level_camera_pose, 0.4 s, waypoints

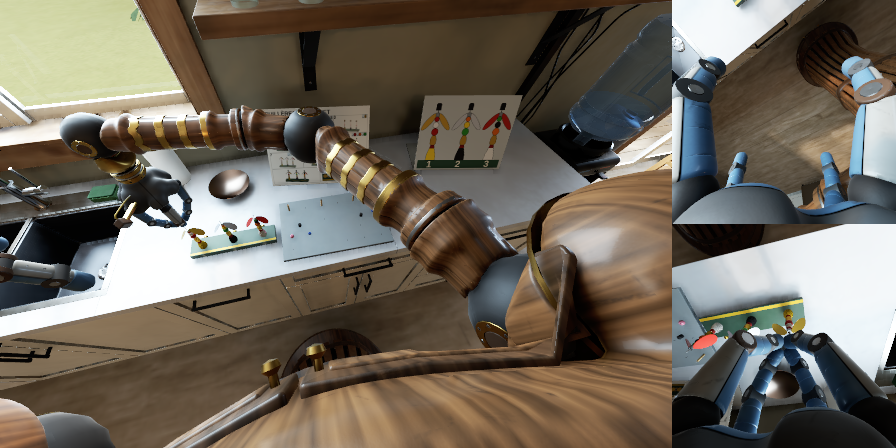R -462 556 373, 1 100 -1, -74 1 68, 5, tips 0 -13 178, 12 0 178, 0 11 178, -13 0 178. L -408 265 41, 0 100 0, 90 0 44, 195, tips 0 110 179, 110 0 179, 0 -110 179, -110 0 179. Base. Camera 749, 0 84 54, 100 0 0
R384639343501600499426501568005t500500500i500500500m500500500r500500500 L398566260500600500590500544195t500500500i500500500m500500500r500500500 B500500500

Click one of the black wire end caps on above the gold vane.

R382643344500600500426500568000t500524484i465500473m499469476r535499473
